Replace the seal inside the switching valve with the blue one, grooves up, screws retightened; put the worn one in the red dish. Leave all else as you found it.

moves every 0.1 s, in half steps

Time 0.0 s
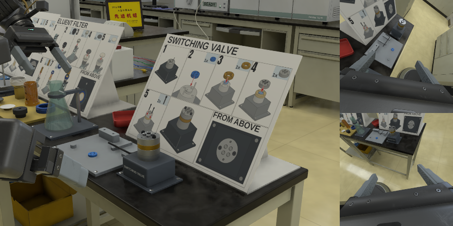C519 R462555358523562575597495475110e445477253 L429558501560564452448485416110e326514529

hold
B505500500
B518500500
B533500500
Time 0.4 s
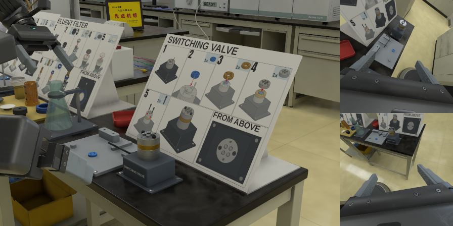C519 R465554360523562575597495475110e447477255 L432557503560564452448485416110e328514530

B540500500
B537500499
B523500499
hold
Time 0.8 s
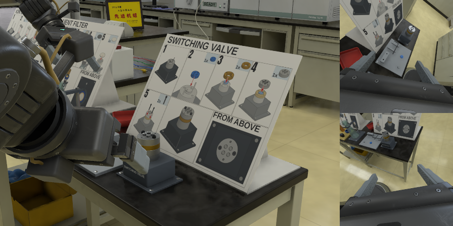C519 R479556369522563575597496475110e459477262 L446559511559564451448484416110e341514538

hold
hold
hold
hold
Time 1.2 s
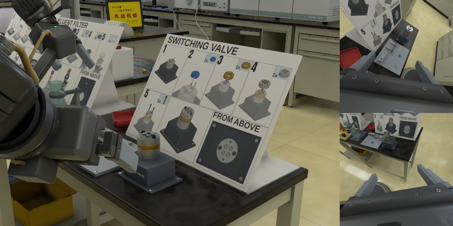C519 R476555367523562575597495474110e459477262 L443557509560564452448485416110e341514538

hold
hold
hold
hold
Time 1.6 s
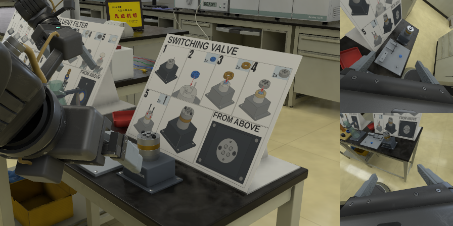C519 R476555367523562575597495474110e459477262 L443557510560564452448485416110e341514538

hold
hold
hold
R499500502502502504500
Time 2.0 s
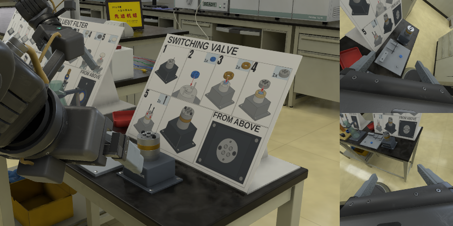C519 R476555367523562575597496474110e459477262 L444558510560564451448484416110e341514538

R499500504502504507500
R501502508504506511500
R501504511507508513500
R502506514509510517500
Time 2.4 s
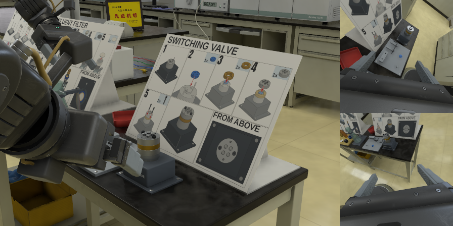C519 R476556369521561576595505470110e460479263 L444558510560564452448485416110e341514538

R502508517509514522500
R501506521511514526500
R500506523511516529500
R502506527513518533500
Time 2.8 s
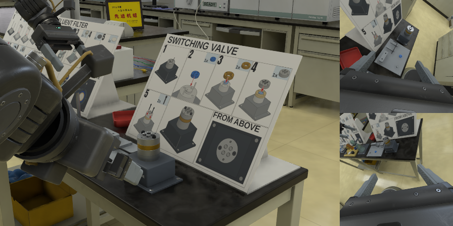C519 R477557373518559579589525461110e461483264 L444558510560564452448485416110e341514538

R503508530513518535500
R502508534512518540500
R502508537513520543500e520530520
R501506541515522547500e523528523
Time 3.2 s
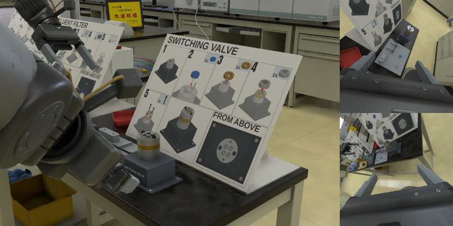C519 R477559381513556582571553453110e464490267 L444557510560564452448485416110e341514538

R502506544514522551500
R498506546511522554500
R500504550510522556500
R497502553511520559500e529530537
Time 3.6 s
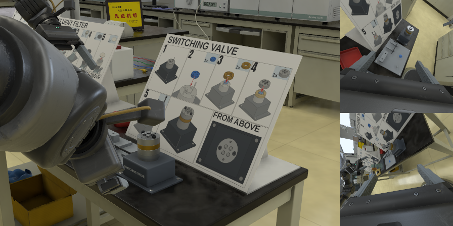C519 R477560391505552586537578451110e469497273 L444558510560564452448485416110e341513538

R497502556508520562500e534526541
R497500556505520562500e534522544
R496500558503520565500e532526547
R494496561502520567500e532524550
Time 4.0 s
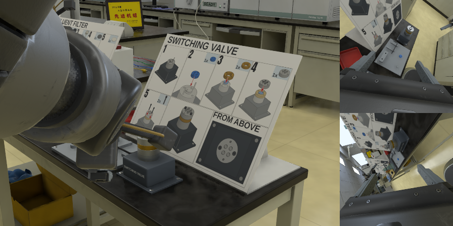C519 R476560402494548588492587452110e476502282 L444558510560564452448485416110e341514538

R493496562499520567500e534520554
R493494562495518566500e536514558
R493492562491518568500e537510561
R491490561488518569500e535506562
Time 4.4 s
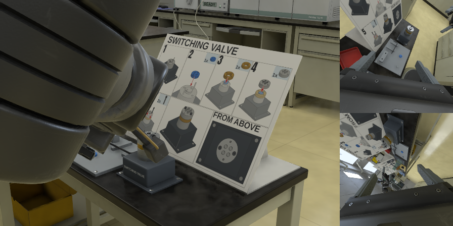C519 R475559415483546587447570453110e483506294 L444558510560564452448485416110e341514538

R491488561486518567500e536500565
R489486560483518565500e535496567
R488486559479516564500e533492568
R489484557477516563500e531488569
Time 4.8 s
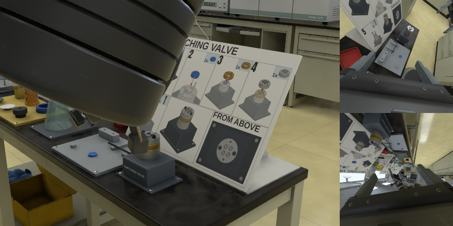C519 R473556428472547584417531455110e490505307 L444558510560564452448485416110e341514538

R490484556474518561500e529482570
R490482553471520558500e528478569
R487482550470520555500e525474569
R489480547470520553500e522472567
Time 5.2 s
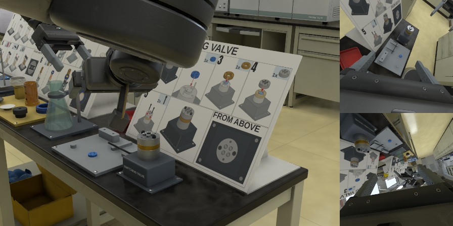C519 R470553439463550579407486465110e496501321 L444558510560564452448485416110e341514538

R490482543468518548500e519470565
R491482541465520546500e516470565
R492482540464522543500e514464564
R492480537465522539500e511464561
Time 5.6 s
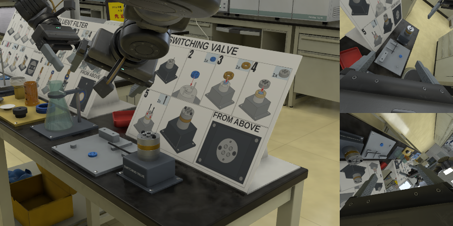C519 R469549447457555572414451486110e499495334 L444558510560564452448485416110e341514538

R492482534465522536500e508464559
R494480531467522533500e506464555
R494482528467522530500e504462551
R496484525469522527500e502462544
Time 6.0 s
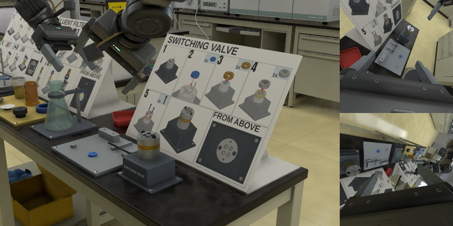C519 R467545453454561565427433513110e500487345 L444558510560564451448485416110e341514538

R496484525472522524500e500464543
R497486520474520521500e500464540
R497486518475520519500e497470533
R498486516477518517500e497472533
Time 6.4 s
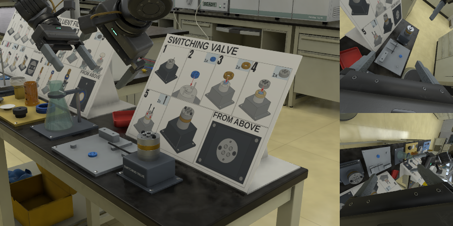C519 R467542457454566560441427535110e500480353 L444558510560564451448485416110e341514538

R499486514479518514500e497476528
R499490512481514511500e498480526
R498490509484512508500e496480522
R500492507488510506500e501484516
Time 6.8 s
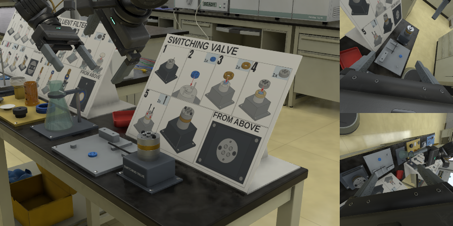C519 R467540460455570556451428550110e499476359 L444558510560564451448485416110e341514538

R501492506491510506500e500486510
R500498503494506505500e498490509
R500498503496504502500
hold
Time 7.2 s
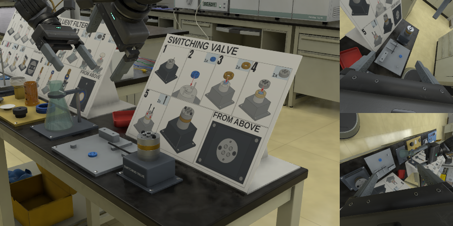C519 R467540461455571555455429555110e499474361 L444558510560564451448485416110e341513538

hold
hold
R498498499502500501460 L511508489503504500494
R498498499502500501460 L525518477504510498479
R498498499500498500460 L546532460508516496500
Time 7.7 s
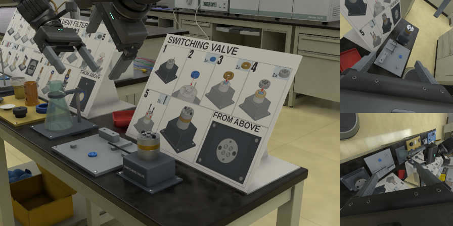C519 R466539461455570555456429555097e499474360 L446559508559564450445486417099e344515537

R501500498500498500460 L560544448511520496475
R502500501500500500460 L569552439514524495500
R501500498500500500460 L571552441514524495489
R500500500500500500472 L563546445511522496500
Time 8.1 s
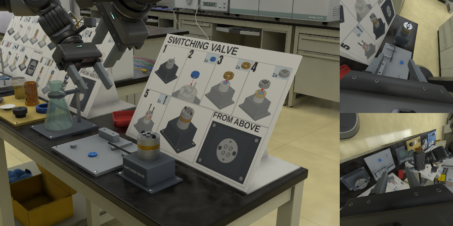C519 R467539461455571555455429554040e499474361 L459569496552567447432494426064e361519532

L550536455508518496496
L536526470508512496500
L522518481505508496500
R498498499 L510508490
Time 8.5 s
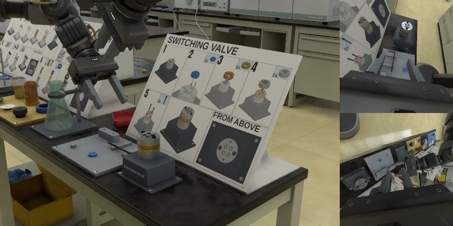C519 R467540461455571555455429554026e499474361 L467575489549568445425500434060e372520527

hold
hold
hold
hold
L502516497503500502491
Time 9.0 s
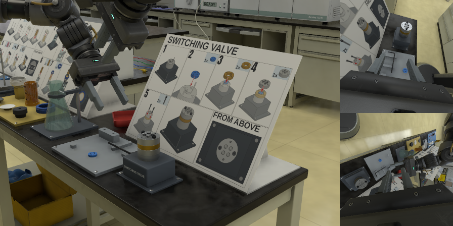C519 R467539460455571555455429554026e499474361 L468576489549568445425500434060e373520526

L508538493505500506470
L515570484508498509500
L517592481511498509463
L515596481511498509500
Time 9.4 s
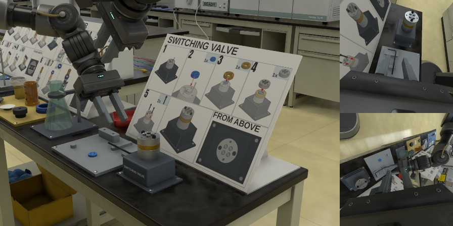C519 R467539460455571555455429554026e499474361 L470588486545573449425500433026e379524521

L513582487510498507490
L505560494
L501538498
L500516500
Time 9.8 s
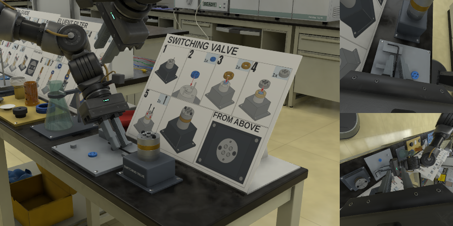C519 R467539460455571555455429554026e499474361 L472601484543577452426500433016e384527516

L500504500
hold
L500500500500500500484
hold
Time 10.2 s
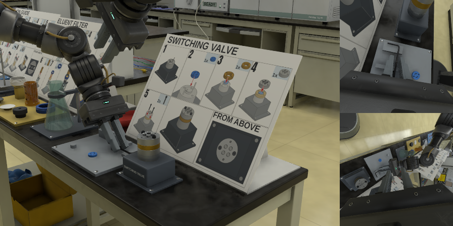C519 R467539460455571555455429554026e499474361 L472602484543577452426500433016e384527515

hold
hold
hold
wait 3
R500516503 L500484500
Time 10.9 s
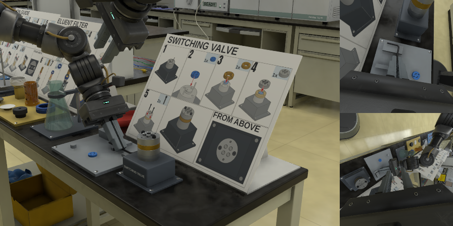C519 R467539460455570555455429554026e499474361 L472602484543577452426500433003e384527515

R504532505 L498464499
R504536505 L498432496495500496500
R504528505 L494412491489500491500
R500516503 L491404483482502484500e454498530
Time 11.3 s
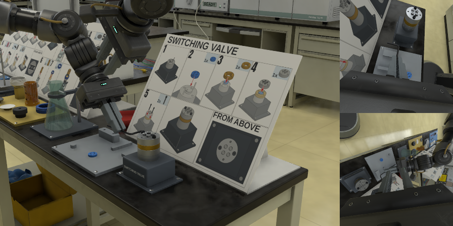C519 R467546462455570555455429555026e499478362 L471587483546573449426500433003e380524520

L485414473476504479500
L483428469470504477500
L483440472468502476500
L485450473469502474500
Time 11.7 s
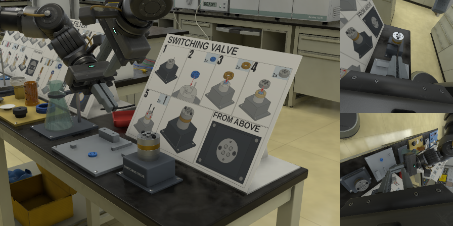C519 R467546462455571555455429554026e499478362 L468573478556553436425499434003e369527524

L485452473471502475500
L485454473471504475500
L482452474469504474500
L482452474469502474500
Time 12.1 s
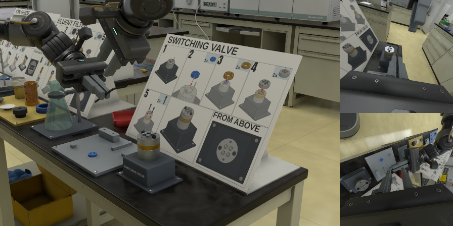C519 R467546462455571555455429554026e499478362 L465564473561529426423499436003e361533523

L484454475471502475500
R500500500 L486462479476502479500
L489474484482502484500
L494484491
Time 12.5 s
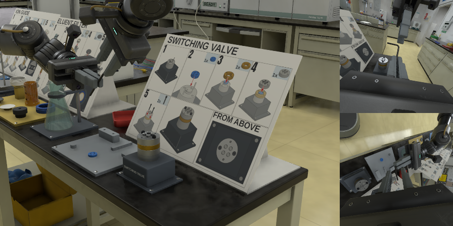C519 R467546462455571555455429554026e499478362 L462557469563510423423500437003e355538520

hold
hold
hold
hold
R496508505500500500497
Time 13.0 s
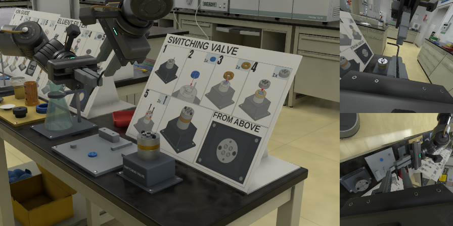C519 R467546462455571555455429554026e499478362 L462556469563509423422500437003e355539520

R491516511
R485526519
R486528522500500500493
R487524517
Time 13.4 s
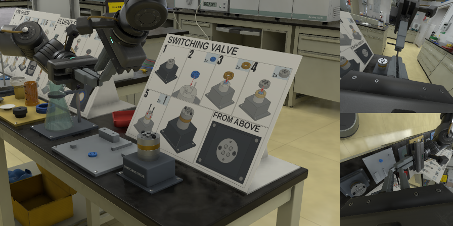C519 R465552466455570555455429554016e497482366 L462556469563509423422500437003e355539520

R491516511
R496508505
hold
hold
R498500499500502500484
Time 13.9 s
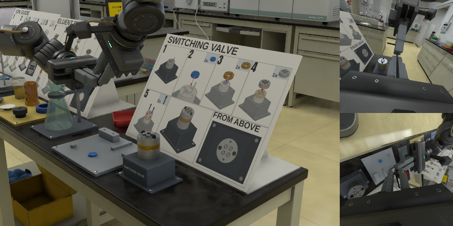C519 R464553467455570555455429554016e497483368 L462556469563509423422500437003e355539520

hold
hold
hold
hold
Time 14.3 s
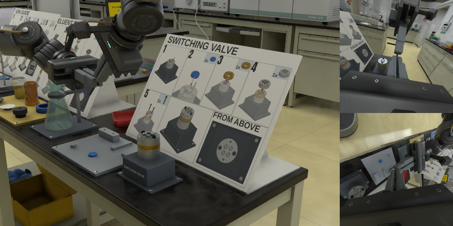C519 R464553466455570555456429555003e497484368 L462556469563509423422500437003e355539520

hold
L499500502498500499521
hold
hold
hold
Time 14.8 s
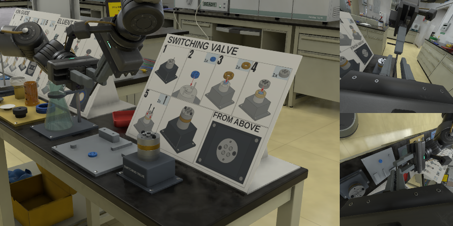C519 R464553466455571555456429555003e497484368 L462556469563508423422500437024e355539520

hold
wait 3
L489494511
R503500500498498499500 L481490525502500501500
R512502497492498491500 L476500542510500507500
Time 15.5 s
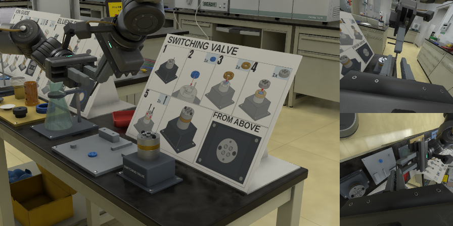C519 R464553466455571554455430555003e497483368 L460555472563510423422500437024e353538521

R522502494482498484500 L481514548519502515500
R532504492474498478500e488442546 L494534541525502519500
R536504490471498475500e481434554 L509550527527502523500
R540504488469498474500 L517556518529502525500
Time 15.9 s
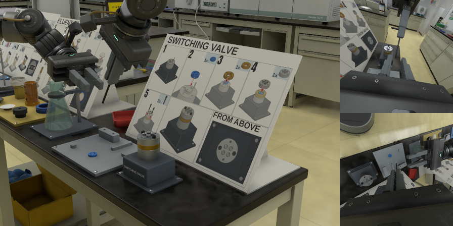C519 R471554464467585540445448565003e494474376 L459563480559531426422500438024e354531526

R539502485469498474500 L519554517532502524500
R539504485468496473500 L518556516533502526500
R538502486471496473500 L517552518532502524500
R539500489471498473500e459474564 L512542517525502519500e545484497
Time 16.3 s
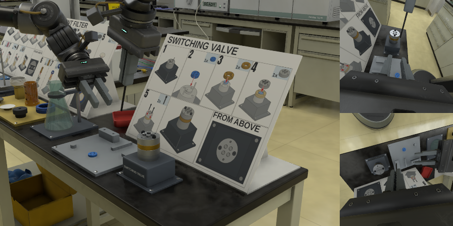C519 R479555462483596520436474572003e488464388 L463574483550556434421500439024e365525527

R538502486471498473500e456488564 L509532512519502515500
R535506487471498475500 L504518505511500509500
R531510489476498479500
R519516492484498485500e472512537
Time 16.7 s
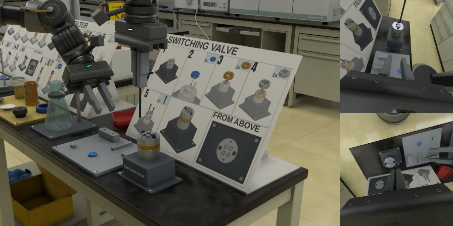C519 R486556459499600502433498574003e479463400 L464577484547562438421500439024e370523526

R507520498e489522517
R501520498e499520504
R501516498e500516503
R500512497
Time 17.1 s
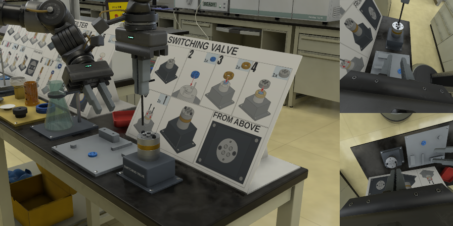C519 R486560459500600500432500574003e478466402 L464577484547563438421500439024e370523527

hold
hold
R499498502
hold
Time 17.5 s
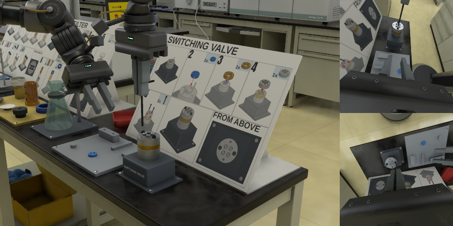C519 R486560459500600500432500574003e478467402 L464577484547562438421500439024e370523526

hold
hold
R501504498
R501510496
R502512494
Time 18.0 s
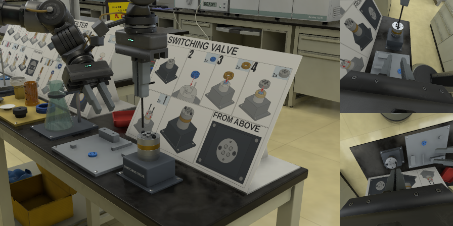C519 R486561459500600500432500574003e478467402 L464577484547562438421500439024e370523526

R502510497
R501506498
R500504500
R500506500
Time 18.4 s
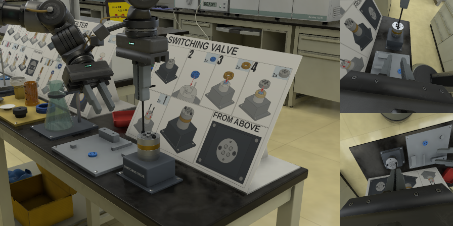C519 R487563458500600500432500574003e478469402 L464577484547562438421500439024e370523526

R500506500
R498506499
L502500501
hold
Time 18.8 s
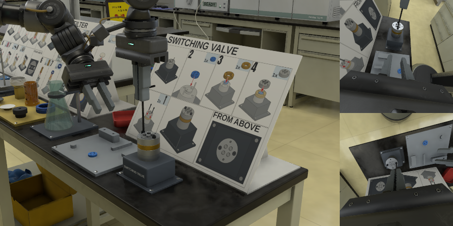C519 R487563458501600501432500574003e478469402 L464577484548562438421500439024e370523526

R500506500
hold
R500504500
R500498500
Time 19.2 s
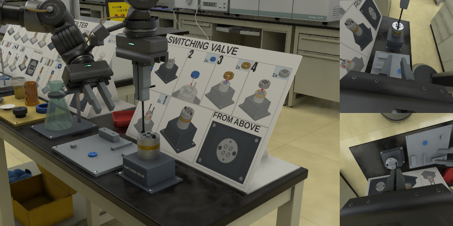C519 R487563458500600500432500574003e478469402 L464577484547562438421500439024e370523526

R498494499
hold
R500500497
hold
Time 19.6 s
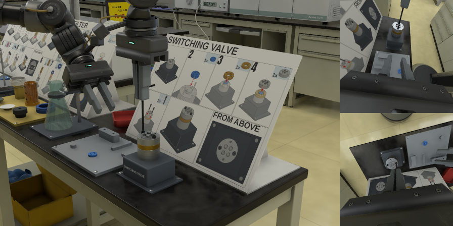C519 R487562458500600500432500574003e478468402 L464577484547562438421500439024e370523526

R498504499
R500506500
R500508500
hold
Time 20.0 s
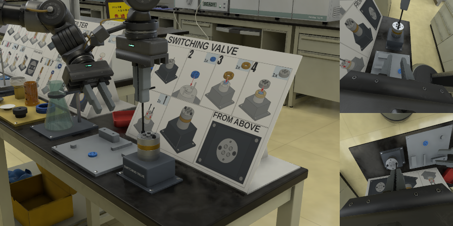C519 R487563458500600500432500574003e479469402 L464577484547562438421500439024e370523526

hold
R502500501500484500500
R503500502500464500500
R502500501500432500500
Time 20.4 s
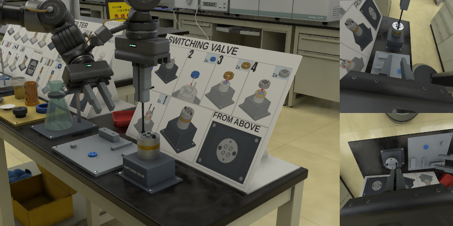C519 R487563458500600500421500561003e478469402 L464577484547562438421500439024e370523526

R502500501500406500500e487472510
R502500501501390498500e494478505
R502500501501388498500e495490504
R502500501501390498500e500500500
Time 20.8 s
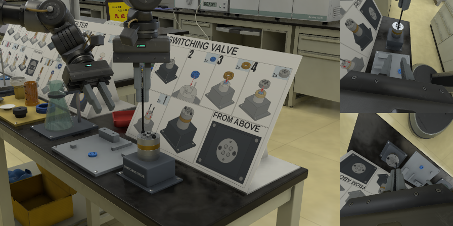C519 R487563458500600500401500490003e477465403 L464577484547562438421500439024e370523526

R502500501500388500500
R500500500500388500500e499498502
R499500502501388498500e501502498
R500500500503388500500e504500495
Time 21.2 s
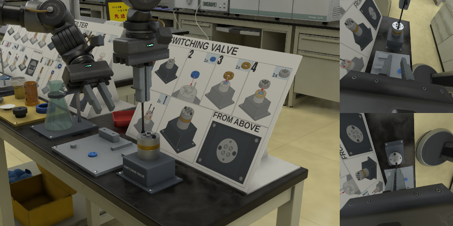C519 R487563458501600500438500422003e476465404 L464577484547562438421500439024e370523526

R500500500502390501500e500498500
R500500500500390500500e500500500
R499500502500388500500e504506498
R500498500500388500500
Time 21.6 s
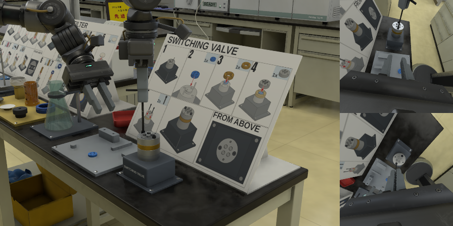C519 R487563459500600500511500401003e476465404 L464577484547562438421500439024e370523526

R500498500500396500500e501498498
R498498499500430500500
hold
hold
